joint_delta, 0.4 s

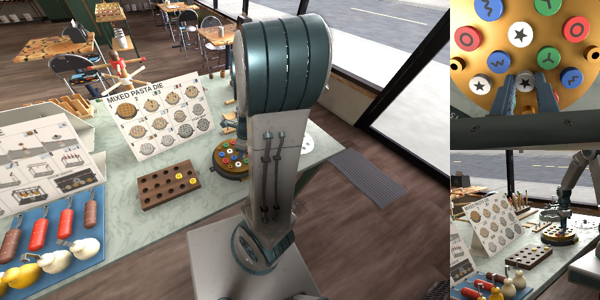R joints -19 11 -35 133 10 39 -77, 395 -77 66, 0 0 -100, 80 -59 0, 24. Torso joints 441. Camera -3 127 628, 61 -19 -77, -30 -95 0

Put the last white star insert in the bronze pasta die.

R500501500500500500500515
